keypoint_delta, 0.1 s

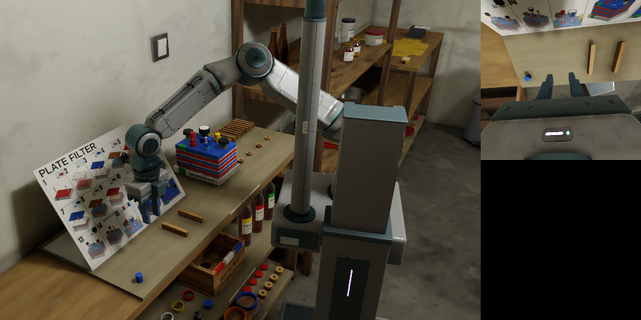R -239 702 974, 0 100 0, 49 0 87, 31. Base. Camera 833, 0 48 88, 100 0 0

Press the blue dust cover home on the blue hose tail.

R491524447500500499500501499 B500500500
